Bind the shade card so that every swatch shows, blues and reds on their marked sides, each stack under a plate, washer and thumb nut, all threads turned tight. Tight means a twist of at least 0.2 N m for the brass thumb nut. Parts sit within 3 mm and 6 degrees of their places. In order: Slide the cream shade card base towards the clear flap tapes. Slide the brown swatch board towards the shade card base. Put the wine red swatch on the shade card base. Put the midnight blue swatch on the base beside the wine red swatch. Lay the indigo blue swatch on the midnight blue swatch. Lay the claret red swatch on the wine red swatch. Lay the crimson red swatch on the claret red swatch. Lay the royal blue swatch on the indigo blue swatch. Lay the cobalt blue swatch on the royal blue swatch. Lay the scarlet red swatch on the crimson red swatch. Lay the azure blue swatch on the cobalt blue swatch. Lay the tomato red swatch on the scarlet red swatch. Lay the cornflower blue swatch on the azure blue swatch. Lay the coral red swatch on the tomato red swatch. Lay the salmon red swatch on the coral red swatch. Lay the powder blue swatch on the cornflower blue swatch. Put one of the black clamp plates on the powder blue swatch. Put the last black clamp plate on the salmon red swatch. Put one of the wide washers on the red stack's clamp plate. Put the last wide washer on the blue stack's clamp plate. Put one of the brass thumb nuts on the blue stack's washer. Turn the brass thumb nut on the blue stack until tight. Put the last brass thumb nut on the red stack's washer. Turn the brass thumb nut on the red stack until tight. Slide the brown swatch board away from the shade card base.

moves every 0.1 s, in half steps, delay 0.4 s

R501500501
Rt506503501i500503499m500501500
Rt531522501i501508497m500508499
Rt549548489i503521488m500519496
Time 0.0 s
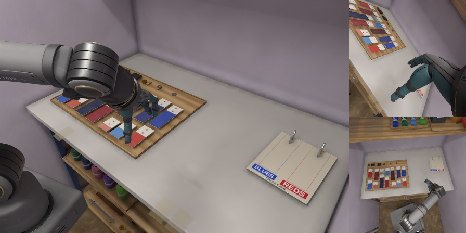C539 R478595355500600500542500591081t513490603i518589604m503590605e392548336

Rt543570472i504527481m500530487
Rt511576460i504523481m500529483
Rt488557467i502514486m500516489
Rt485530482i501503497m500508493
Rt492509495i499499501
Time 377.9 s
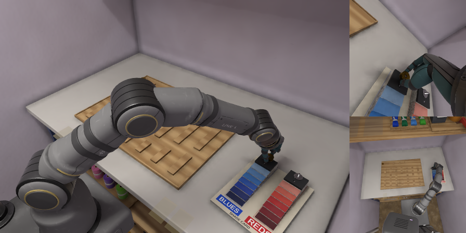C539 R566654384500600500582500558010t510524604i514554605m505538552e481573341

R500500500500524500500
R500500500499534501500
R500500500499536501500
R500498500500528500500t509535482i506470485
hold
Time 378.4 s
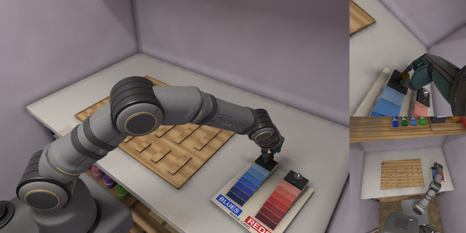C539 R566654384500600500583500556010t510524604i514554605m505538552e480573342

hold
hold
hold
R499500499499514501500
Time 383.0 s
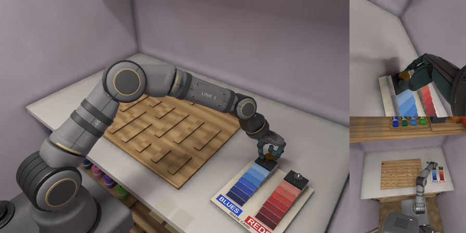C539 R566654384500600500599500483017t511519604i514560605m505538553e469576371

R500468500i500499500
R500460500
R500464500
R500476500
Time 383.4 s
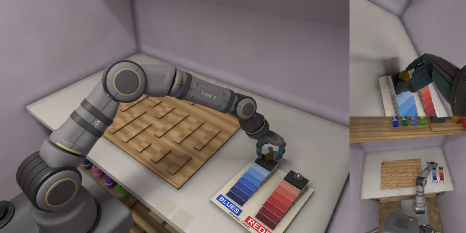C539 R566654384500600500599500483023t512515604i513564605m505536560e469576371

hold
hold
hold
hold
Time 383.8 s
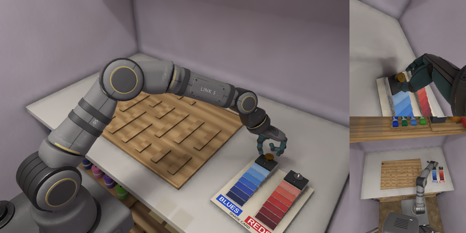C539 R566648384500600500599500483023t512514604i513564605m505536562e468574370

B500503500
B500511500
R500498500 B500524500
B499538500
B499549500
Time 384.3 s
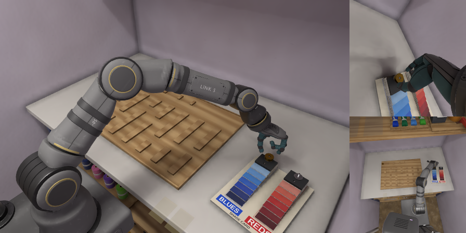C539 R566647384500600500599500483023t512514604i513564605m505536562e468574369

B499558500
B499564500
B499569501
B499570501
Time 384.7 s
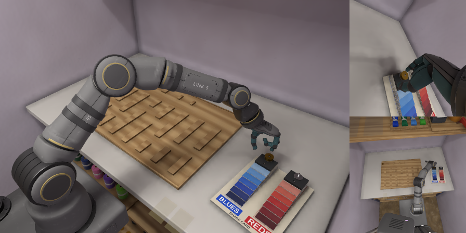C539 R560647389500600500599500483023t512514604i513564605m505536562e462574374

B499569500
B499564500
B499558500
B499549500
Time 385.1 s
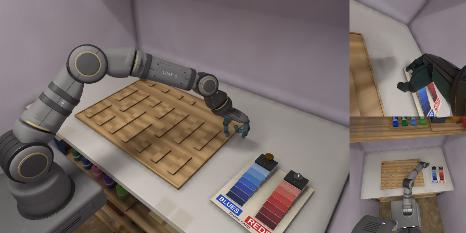C539 R541647405500600500599500483023t512514604i513564605m505536562e442574390

B499538500
B500524500
B500511500
hold
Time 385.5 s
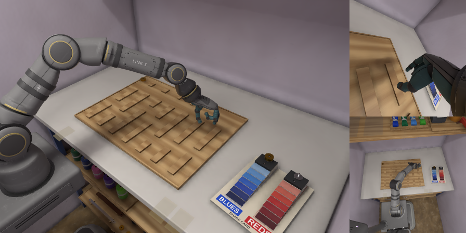C539 R520647422500600500599500483023t512514604i513564605m505536562e422574406

hold
hold
hold
R487500518500494500500
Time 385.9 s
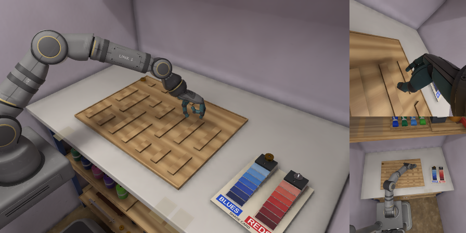C539 R511647429500600500599500483023t512514604i513564605m505536562e413574413

R475500540500488500500
R457500572500478500500
R442500595500470500500
R430500613500464500500
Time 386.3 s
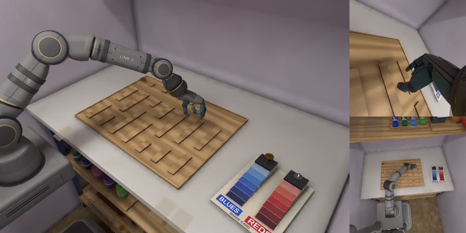C539 R512647428500600500599500483023t512514604i513564605m505536562e413574413

R424500622500462500500
R421502628500460500500
R420500629500460500500
R419502631500460500500
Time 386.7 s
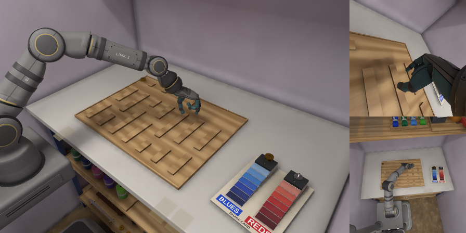C539 R506647437500600500600500492023t512514604i513564605m505536562e410572415

R419500631501460501500
R420500629501460501500
R421500628501460501500
R420502629500460500500
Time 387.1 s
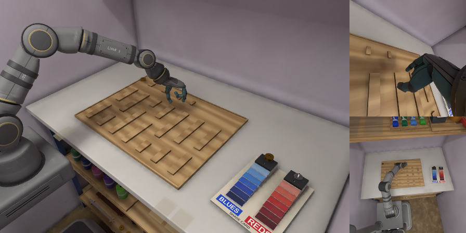C539 R494647456501600500599499513023t512514604i513564605m505536562e404570418

R420502629500460500500
R419500631500458500500
R420502629500458500500
R420502629501460501500
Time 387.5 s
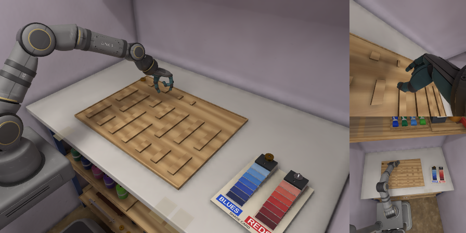C539 R482647477500600500594500534023t512514604i513564605m505536562e400571421

R421506628501460501500
R426516623501462501500
R430526613501462501500
R445540589503470500500
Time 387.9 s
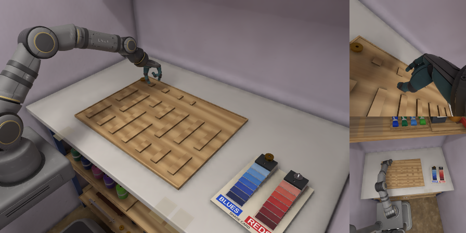C539 R469648497500600499584500554023t512514604i513564605m505536562e399575426

R462546561503478500500
R480542531
R492530514
R499516504
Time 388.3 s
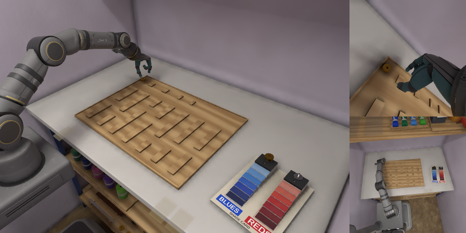C539 R457650517500600499571501571023t512514604i513564605m505536562e399585432

R500506500500500500500
hold
R501500499
hold
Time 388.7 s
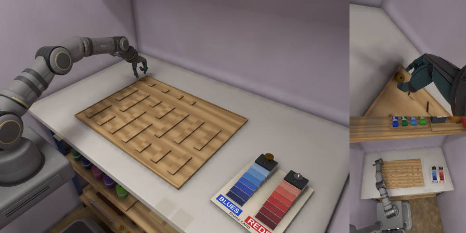C539 R452656524500600500564500577023t512514604i513564605m505536562e400593435

hold
hold
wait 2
R503498497
hold
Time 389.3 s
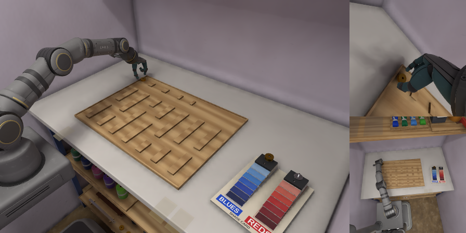C539 R452657525500600500564500577023t512514604i513564605m505536562e400594435

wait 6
R507502499
R511504500
R511510500
R508516500
R503520500
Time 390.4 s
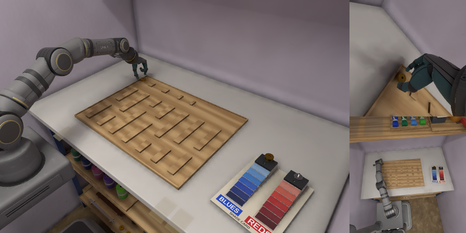C539 R452657525500600500564500577023t512514604i513564605m505536562e400594435

R501522499
R500520500
R501516499
R500510500
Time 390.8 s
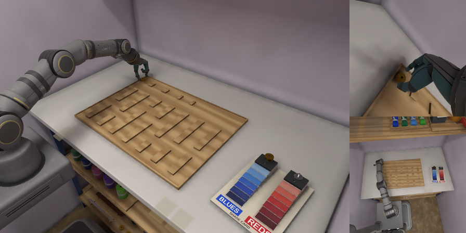C539 R453659525500600500564500577023t512514604i513564605m505536562e401596435

hold
hold
hold
Rt500504500i500495500
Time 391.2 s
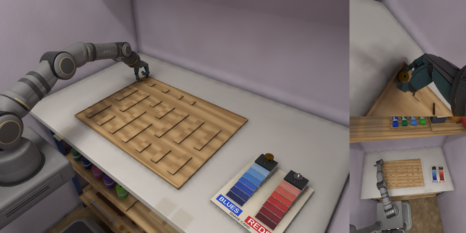C539 R453662525500600500564500577023t512514604i513564605m505536562e402598436

hold
Rt500504500i500495500
Rt500503501i500494500
Rt500503501i500494500
Rt500504500i500493500
Rt500505500i500493500
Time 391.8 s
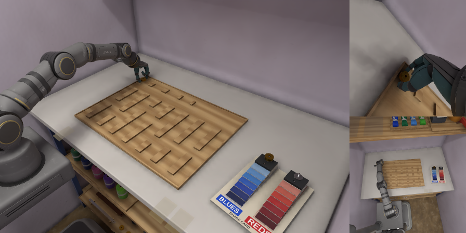C539 R453663525500600500564500577020t512517604i512562605m505536562e402598436

Rt500506500i501492500
Rt501501500i501496499
Rt501506498i502492497m500500499
Rt501511497i502488496m500500497
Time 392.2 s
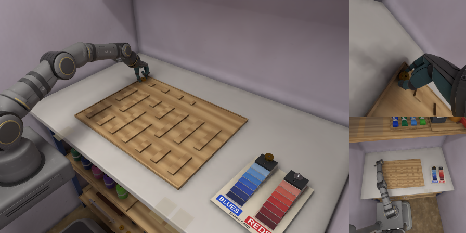C539 R453662525500600500564500577015t512520605i512558606m506536562e402598436

Rt501514496i502486496
R501492499m500500497
R501476499m500500497
R501452499
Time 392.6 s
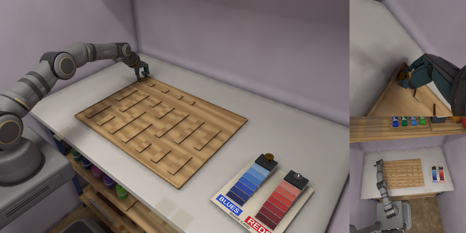C539 R453662525500600500564500577012t513521605i513555606m506536562e402598436

R501428499
R501418499m500500497
R501418499
R501436499
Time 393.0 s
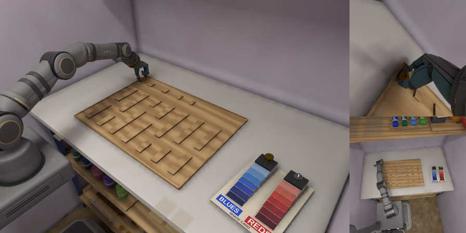C539 R453662525500600500564500577011t513522604i513554606m506537558e402598436

R501460499m500501498
hold
hold
hold
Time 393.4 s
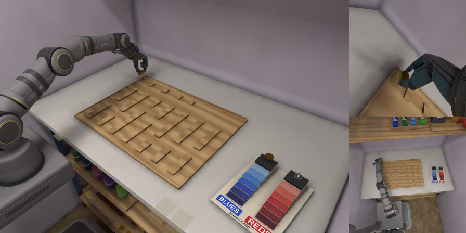C539 R453651525500600500564500577011t513522604i513554606m506537555e401593434

R500498497
hold
hold
hold
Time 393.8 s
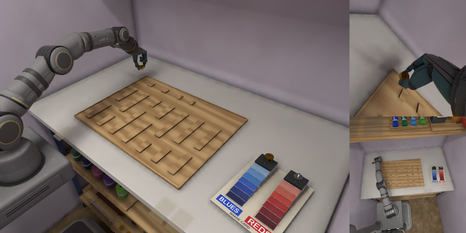C539 R454646525500600500564500577011t513522604i513554606m506538553e401592434

hold
B500494500
B500484500
B500472499
B500461499
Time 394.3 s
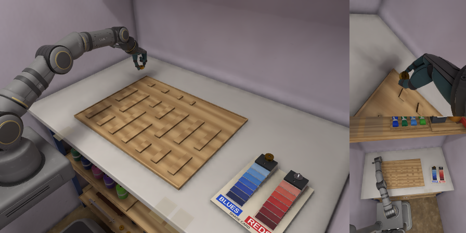C539 R453646525500600500564500577011t513522604i513554606m506538553e401592434

B500451499
R501498499 B500443499
B500436499
B500431499
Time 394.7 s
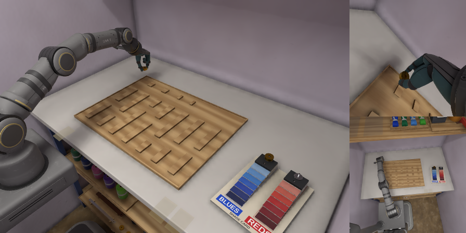C539 R459646520500600500564500577011t513522604i513554606m506538553e405592430

B500428499
B500427498
B500429498
B500432499
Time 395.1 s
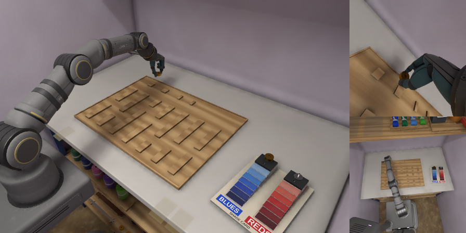C539 R478646505500600500564500577011t513522604i513554606m506538553e422592416

B500438499
B500445499
B500454499
B500464500
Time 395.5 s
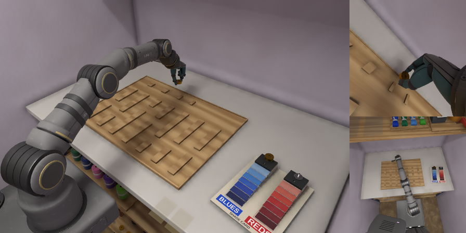C539 R501646486500600500564500576011t513522604i513554606m506538553e445592398

B500476500
B499488500
hold
hold
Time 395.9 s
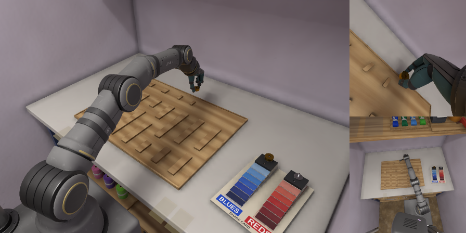C539 R517646472500600500565500576011t513522604i513554606m506538553e462592383

hold
hold
hold
hold
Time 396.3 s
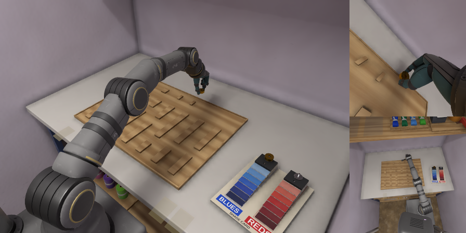C539 R520646469500600500565500576011t513522604i513554606m506538553e467592379

R513498479
R527498456t502513497m500500499
R546498425
R560498399
R572498382
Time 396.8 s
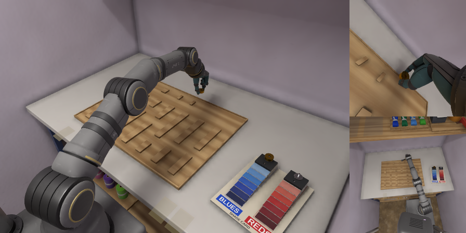C539 R520646469500600500565500576011t513522604i513554606m506538553e467592379

R577498371
R581498367
R581498364
R581498364
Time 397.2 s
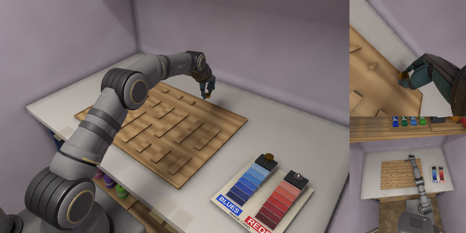C539 R527646458500600500565500576011t514522605i513554606m506538552e468583374

R581498364
R581498367
R581498367
R581498367
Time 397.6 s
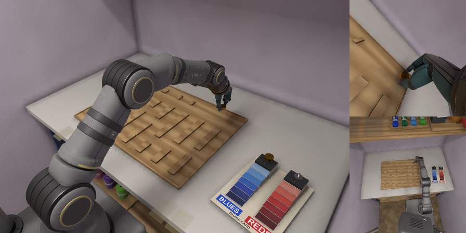C539 R540646437500600500565500576011t514522605i513554606m506538552e474574363

R583498365499498501500
R583498365
R581498367
R581500367
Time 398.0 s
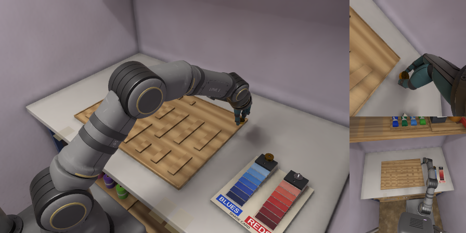C539 R552645417500600500565500576011t514522605i513554606m506538552e480570350

R581498367
R580500368
R576502375
R563506394
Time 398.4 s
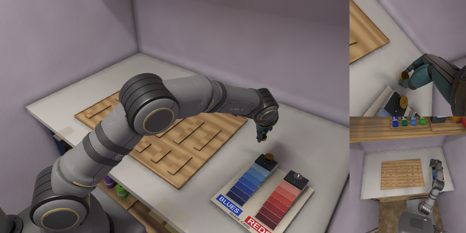C539 R565645396500600500564500577011t514522605i513554606m506538552e487570339

R550508415
R531512446
R515514473
R506514491
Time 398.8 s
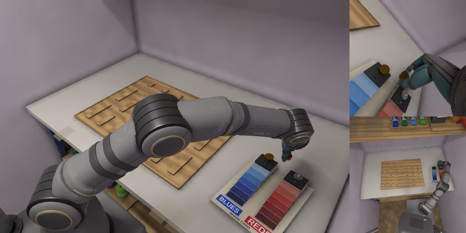C539 R578646375500600500564500577011t514522605i513554606m506538552e492574330

R501512499
hold
hold
hold
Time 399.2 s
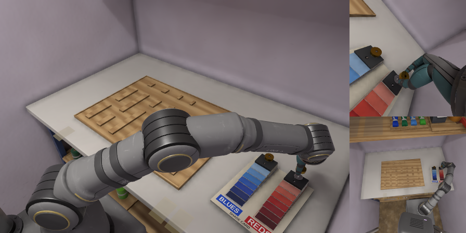C539 R583647367500600500564500577011t514522605i513554606m506538552e496579325

hold
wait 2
R499498504
hold
hold
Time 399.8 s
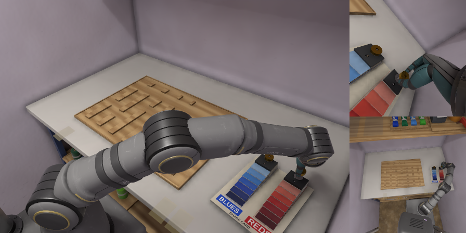C539 R583649367500600500564500577011t514522605i513554606m506538552e496580325

hold
R500500500
hold
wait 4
R500500500500500497500
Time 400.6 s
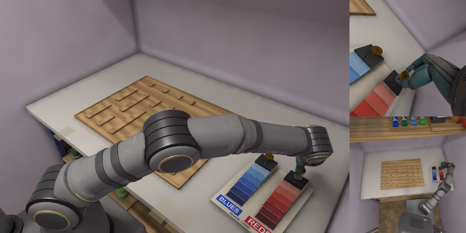C539 R583649367500600500564500577011t514522605i513554606m506538552e496580325

R501502501500500494500
R501506501
R501508501t500513496
R501510501
R501510501
hold
R500504500
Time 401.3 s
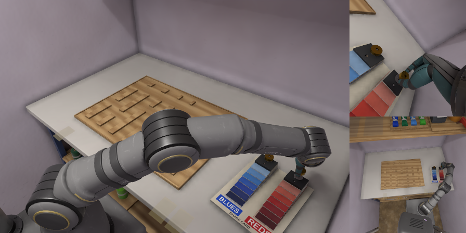C539 R583649367502600500564499577011t514522605i513554606m506538552e496579325

R500502500
hold
R499502501
hold
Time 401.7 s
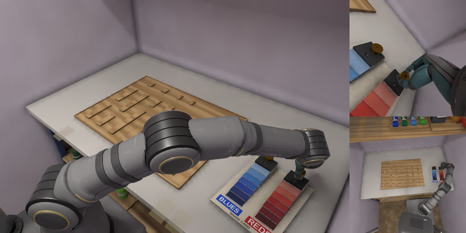C539 R583651367502600500564499577011t513522604i513554606m506538552e496580325

R499502501
R500502500
hold
R501502499
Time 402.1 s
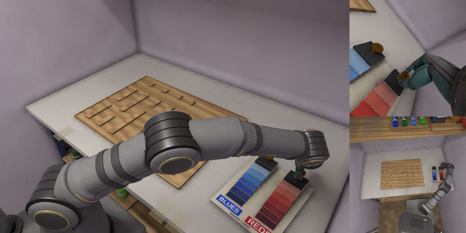C539 R583651367502600500564499577011t513522604i513554606m506538552e496580325

R500502500
hold
hold
hold
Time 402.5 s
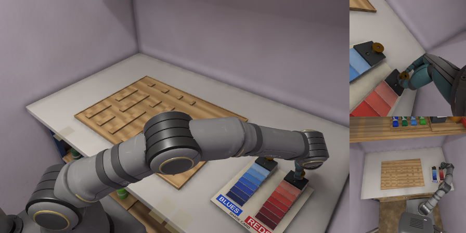C539 R583652367502600500564499577011t513522604i513554606m506538552e496580325

R500502500
R500504500
hold
hold
hold
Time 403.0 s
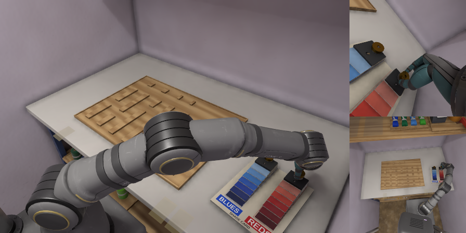C539 R583652367502600500564499577011t513522604i513554606m506538552e496580325

hold
Rt501506499i501493498
Rt500499500i500499500
Ri500501500
Rt500498500i500502500
Rt500498500i500502500
Rt500497500i500502500
Rt500494500i500508500m500499504
Rt500496500i500507499m500499505
Ri500505499m500500505
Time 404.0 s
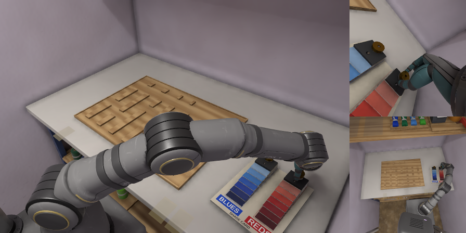C539 R583653367502600500564499577015t513520604i513557606m506538552e497580325

Rm500500505
Rm500500505
hold
R497500497i500499500
R493500490500500503500
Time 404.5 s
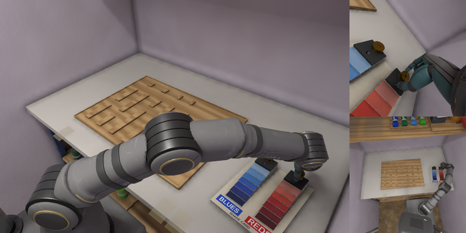C539 R583653367502600500564499577022t513516604i513564605m506537557e497581325

R493500482500500506500
R501498473
R504498467
R503500463500500500500i500499500
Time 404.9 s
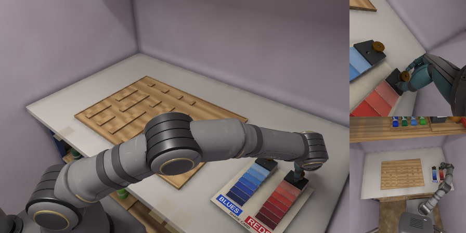C539 R583653367502600500564499577023t513515604i513564605m506537562e497580325

R491500463
R479500468i500495500
R469500478
R462500493i501493500
